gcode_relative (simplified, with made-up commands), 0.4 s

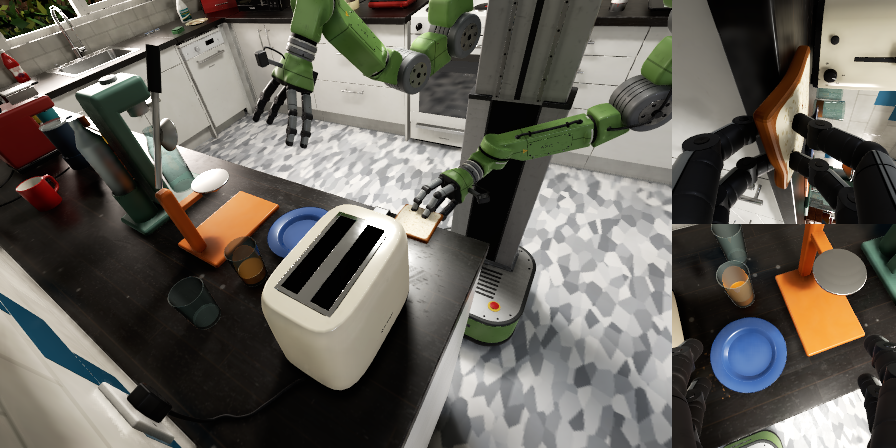R 523 -378 252, 53 -21 -82, -33 -94 3, 126, tips 18 -74 147, 18 74 147, -18 74 147, -18 -74 147. L 405 -89 4, 88 -39 -26, 24 -11 96, 8, tips 18 12 146, 18 -11 145, -18 -12 146, -18 11 146. Camera 970 132 587, -53 -48 -70, -55 82 -15

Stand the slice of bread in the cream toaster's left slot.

T2 G91 G1 X3.0 Y-0.8 Z30.7 A-4.5 B4.6 C6.0 S5.6
